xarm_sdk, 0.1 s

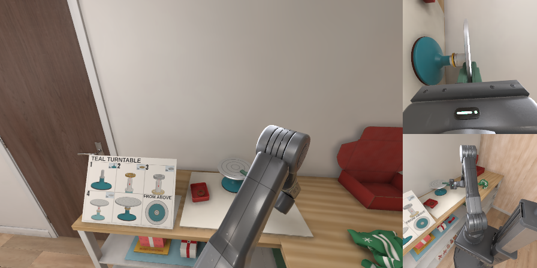R 567 -292 1027, 90 43 -1, 0 0 100, 8. Base. Camera -77 -11 1554, 91 -9 -41, -10 -100 0
arm.set_servo_cartesian([567.3, -292.1, 1027.4, 90.3, 0.1, 115.6])
arm.set_gripper_position(61)
base.move(0.0, 0.0, 0.0)

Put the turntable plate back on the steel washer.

arm.set_servo_cartesian([567.2, -292.7, 1026.9, 90.2, -0.2, 115.6])
arm.set_gripper_position(370)
base.move(0.2, -0.1, 0.0)
